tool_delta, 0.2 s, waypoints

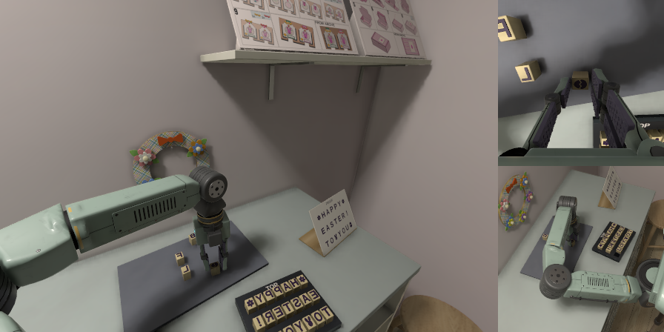R -95 480 418, 0 100 0, 93 0 36, 31. Base. Camera 531, 0 41 91, 100 0 0

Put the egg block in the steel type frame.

R500500507500500500500 B500500500
